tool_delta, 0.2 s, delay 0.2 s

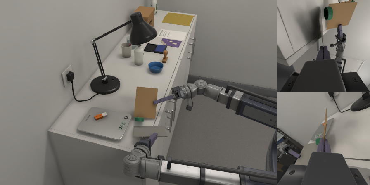R 85 810 952, -95 18 -27, -8 67 74, 1. L 72 840 759, 40 31 86, 0 -94 34, 1. Camera 1725, 0 62 79, 100 0 0

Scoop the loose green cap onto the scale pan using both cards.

R500503501499498503499 L500500500500500500499
